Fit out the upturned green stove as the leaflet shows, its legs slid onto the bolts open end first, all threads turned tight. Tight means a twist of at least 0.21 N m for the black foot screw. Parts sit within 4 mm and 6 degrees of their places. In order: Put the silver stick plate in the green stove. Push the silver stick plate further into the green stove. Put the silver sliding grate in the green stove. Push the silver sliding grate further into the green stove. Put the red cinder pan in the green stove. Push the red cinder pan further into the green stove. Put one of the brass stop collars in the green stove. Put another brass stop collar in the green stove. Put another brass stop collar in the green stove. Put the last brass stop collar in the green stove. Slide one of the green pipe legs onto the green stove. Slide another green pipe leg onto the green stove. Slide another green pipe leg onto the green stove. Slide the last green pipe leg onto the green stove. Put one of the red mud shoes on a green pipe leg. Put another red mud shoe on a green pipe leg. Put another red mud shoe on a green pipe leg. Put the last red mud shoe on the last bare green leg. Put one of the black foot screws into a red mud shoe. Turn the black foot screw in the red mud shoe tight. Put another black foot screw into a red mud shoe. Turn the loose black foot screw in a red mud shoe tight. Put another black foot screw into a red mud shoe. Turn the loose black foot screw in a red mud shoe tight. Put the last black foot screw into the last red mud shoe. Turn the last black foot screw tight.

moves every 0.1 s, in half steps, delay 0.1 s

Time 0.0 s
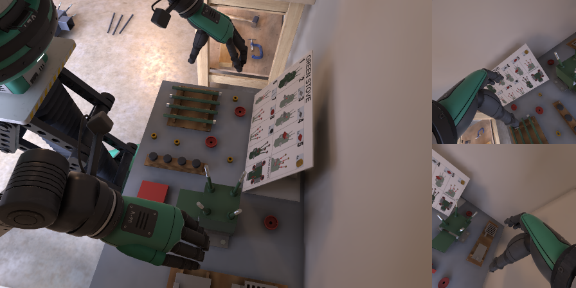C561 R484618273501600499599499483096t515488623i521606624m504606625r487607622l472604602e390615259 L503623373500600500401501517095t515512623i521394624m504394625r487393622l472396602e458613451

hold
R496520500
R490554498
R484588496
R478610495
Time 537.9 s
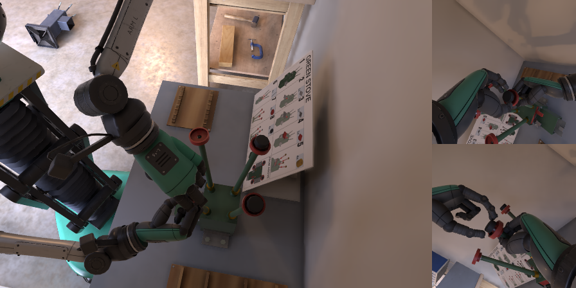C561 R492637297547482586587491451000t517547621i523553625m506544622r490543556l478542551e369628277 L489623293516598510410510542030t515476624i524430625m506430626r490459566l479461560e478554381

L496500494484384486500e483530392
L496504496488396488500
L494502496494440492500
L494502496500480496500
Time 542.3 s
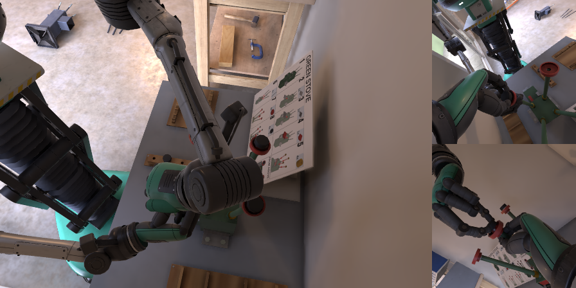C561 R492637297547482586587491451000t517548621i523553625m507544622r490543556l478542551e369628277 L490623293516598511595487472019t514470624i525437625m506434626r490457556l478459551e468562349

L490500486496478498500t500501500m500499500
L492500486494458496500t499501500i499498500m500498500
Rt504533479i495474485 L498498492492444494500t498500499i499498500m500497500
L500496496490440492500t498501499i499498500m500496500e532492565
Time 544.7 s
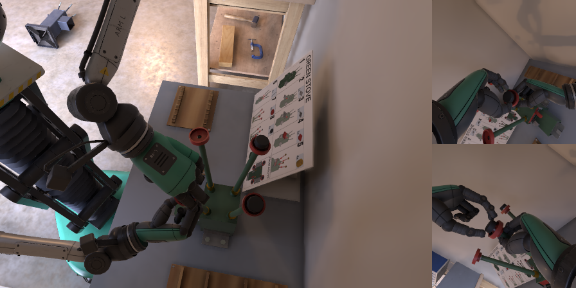C561 R492637297547482586587491451000t517548621i523553625m507545622r490543556l478542551e369628277 L489623293516598510409511540031t515476624i524430625m507430625r490460566l478461560e476545375

L494504494484386488500
L494502494490422490500
L494502496498468496500
L496500498502492500500
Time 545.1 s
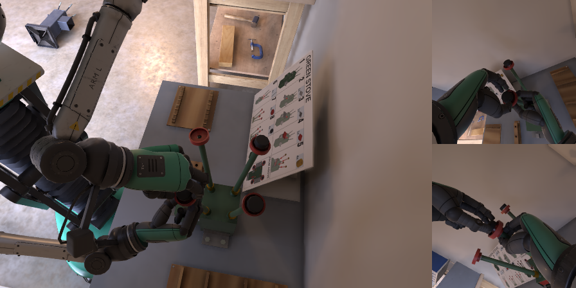C561 R492637297547482586587491451000t517547621i523553625m507545622r490543556l478542551e369628277 L489623292517598510403518484031t515476624i524430625m507430625r490460566l478461560e473551361

hold
Lt500499500i500502500m500501500
L496500496502504500500t500496500i500505500m500504500
L494500496502506500500i500505500e500492504
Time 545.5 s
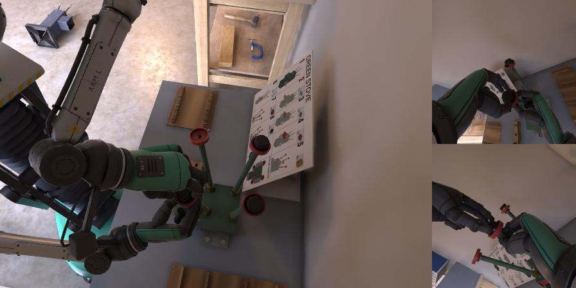C561 R492637297547482586587491451000t517548621i523553625m507545622r490543556l478542551e369628277 L488623293516598511403518485028t515475624i524432625m507431625r490460566l478461560e473551361

L496500496502512502500t500496500i500505500m500504500e500486506
L496500496504520502500t500496500i499500500m500499500
L498498496508548506500
L498500496514582510500t501489497i499508498m499506498r500500499l501500499
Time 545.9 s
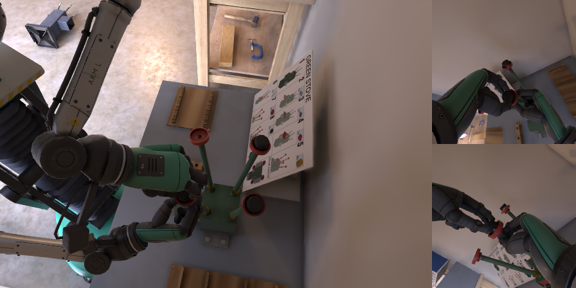C561 R492637297547482586587491451000t517548621i523553625m507545622r490543556l478542551e369628277 L488623293516598511401516505024t515471624i523433626m507431625r490460566l478461560e474548365

L500498498516598510500t502474490i498517494m499515494r500500497l501500497e517478588
L502498500516602510500t503461480i497523491m499522490
L502498498516602512500t503461480r500500497l501500497e506486584
L502498498516600512500t502461480i497521492m499520491r500500497l501500497
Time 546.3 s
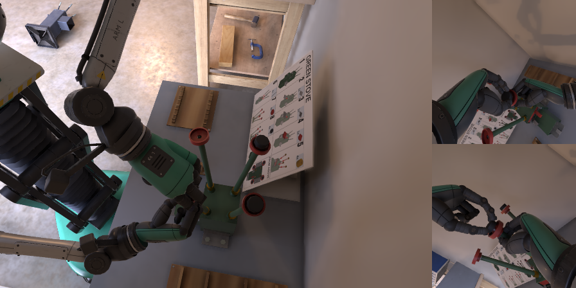C561 R492637297547482586587491451000t517548621i523553625m507545622r490543556l478542551e369628277 L488624293516598512438500579018t518468624i523436625m506434625r490460562l479461556e477544383

L504498496514592510500m499521491e497484546
L504498496512580510500i498522492r500500497l500500498
L506498494510574508500t500464482i499521492m500520491r500500497l500500498
L506498492510570508500t499467484i499520493m500518492l500500498
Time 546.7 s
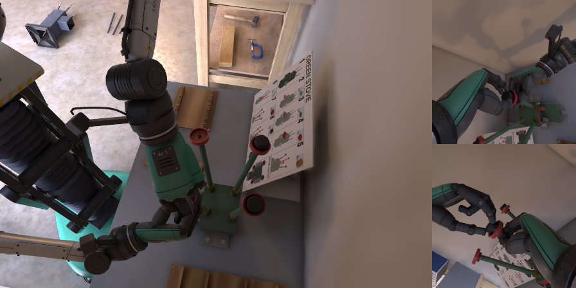C561 R492637297547482586587491451000t517548621i523553625m507545622r490543556l478542551e369628277 L488623293516598512487490599017t518468624i524437625m505435625r490460559l479461554e477542389

L506500492510568508500t498470487i498516494m500516493r500499498l500499498e512558504
Rm498492496 L506504494512570508500t501478491i497509497m501511495e514582498
L508506496512582510500t501483493i498505498m501509496l500499499e509584480
L508506494514594512500t500489496i498503499m501506497r499499499l500499499
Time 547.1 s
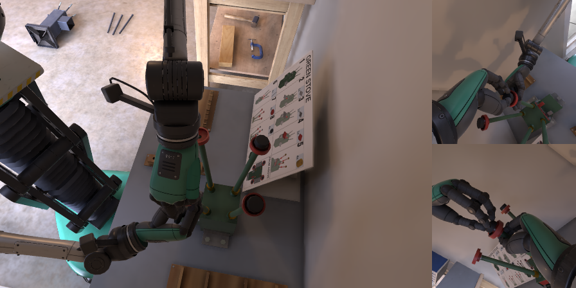C561 R492637298547482586587491451000t517548621i523553625m506545622r490543556l478542551e369628277 L488622293517598512541482589010t518465623i524442624m506437625r490460557l479460552e479556388

Rm498491495 L506508492516600514500t498493497i499501499m500504498
L504508492516600514500t497494498m500504498r500499499l500499499
L502508490510566508500t497491497i499503499m500505498r500498499
L500508490504526504500t498484494i498507498m500509496
